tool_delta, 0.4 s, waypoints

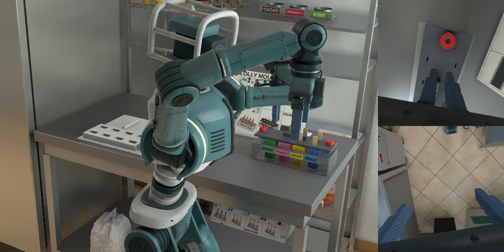R 260 438 1135, 0 100 0, 33 0 94, 110. L 368 760 2042, 1 100 0, 49 0 87, 14. Base. Camera 930, 1 36 93, 100 -2 0

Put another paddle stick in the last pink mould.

R500500500 L628429500500500500500
